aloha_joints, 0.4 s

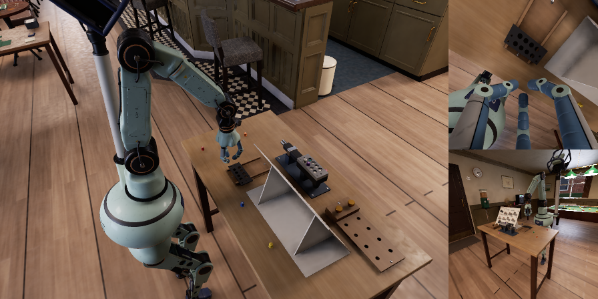R joints 9 -1 135 2 38 75, 299 -46 169, 0 0 -100, 9 -100 0, 19, tips 0 -18 146, 15 9 146, -15 9 147. Torso joints 277. Base. Camera -30 -849 1003, 27 69 -67, 90 -42 -8
[0.150, -0.012, 2.356, 0.035, 0.660, 1.305, 0.14, 0.000, -0.018, 0.146, 0.015, 0.009, 0.146, -0.015, 0.009, 0.147, 0.277, 0.000, 0.000, 0.000]

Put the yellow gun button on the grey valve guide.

[0.455, -0.034, 2.423, 0.096, 0.629, 0.953, 0.14, 0.000, -0.017, 0.146, 0.014, 0.009, 0.146, -0.016, 0.009, 0.147, 0.277, 0.000, 0.000, 0.000]
